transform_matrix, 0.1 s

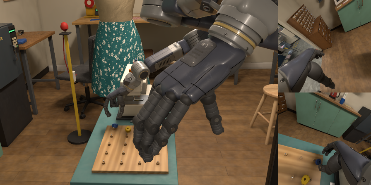R 549 -325 78, 7 23 -97, 95 -31 0, 38, tips 15 20 125, 23 73 125, 6 73 125, -10 40 66, -21 39 60. L 379 470 451, 0 0 -100, -96 -29 0, 96, tips 15 12 123, 21 -106 124, 4 -106 125, -13 -107 122, -28 -104 102. Base. Camera 437 805 661, 0 -92 -39, -100 2 -4
right matrix: 0.301 0.951 0.070 0.549 0.923 -0.309 0.228 -0.325 0.238 -0.004 -0.971 0.078; gripper: 0.038; thumb: 0.015 0.020 0.125; index: 0.023 0.073 0.125; middle: 0.006 0.073 0.125; ring: -0.010 0.040 0.066; little: -0.021 0.039 0.060
left matrix: 0.293 -0.956 0.000 0.379 -0.956 -0.293 -0.002 0.470 0.001 0.001 -1.000 0.451; gripper: 0.096; thumb: 0.015 0.012 0.123; index: 0.021 -0.106 0.124; middle: 0.004 -0.106 0.125; ring: -0.013 -0.107 0.122; little: -0.028 -0.104 0.102
base: 0.000 0.000 0.000

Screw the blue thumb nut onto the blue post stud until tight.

right matrix: 0.310 0.948 0.075 0.550 0.920 -0.319 0.226 -0.324 0.238 -0.001 -0.971 0.055; index: 0.023 0.074 0.125; middle: 0.006 0.074 0.125
left matrix: 0.293 -0.956 -0.001 0.379 -0.956 -0.293 -0.003 0.470 0.002 0.001 -1.000 0.451
